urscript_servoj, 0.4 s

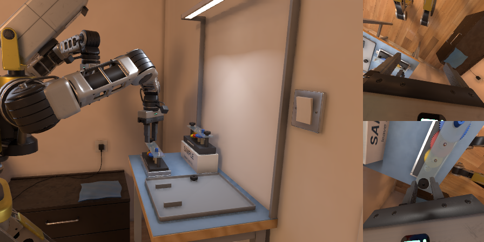R joints 112 -7 -124 61 -51 72 124, 501 46 890, 0 0 -100, -94 -34 0, 33. L joints 129 44 -90 121 -52 98 -100, 292 137 1064, 0 0 -100, 0 100 0, 110. Torso joints 322. Base. Camera -40 -886 1168, 59 79 -18, 80 -59 3
servoj([1.9515, -0.1165, -2.1674, 1.0597, -0.8924, 1.2616, 2.1695]) # right
rq_move(179) # right
servoj([2.2570, 0.7633, -1.5753, 2.1133, -0.8996, 1.7067, -1.7439]) # left
rq_move(0) # left
set_torso([0.322])
set_base([0.000, 0.000, 0.0000])

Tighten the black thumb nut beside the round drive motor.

servoj([1.8932, -0.0851, -2.0582, 1.0566, -1.0201, 1.3199, 1.3460]) # right
servoj([2.2560, 0.7642, -1.5760, 2.1146, -0.9006, 1.7057, -1.7437]) # left
